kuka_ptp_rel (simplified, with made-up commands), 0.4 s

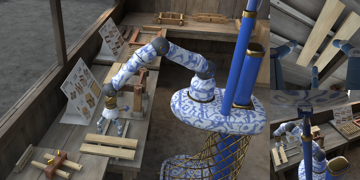R joints -28 53 2 81 -3 46 -57, 540 264 861, 0 -1 -100, 4 100 -1, 98, tips 0 -57 147, 50 28 147, -49 28 147. Torso joints 580. Base. Camera 253 1371 1816, 12 -84 -53, -99 -16 3

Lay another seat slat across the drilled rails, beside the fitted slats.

PTP_REL {A1 -0.56, A2 5.83, A3 0.57, A4 -3.09, A5 -0.76, A6 -2.60, A7 -0.48}
GRIP(98.0)
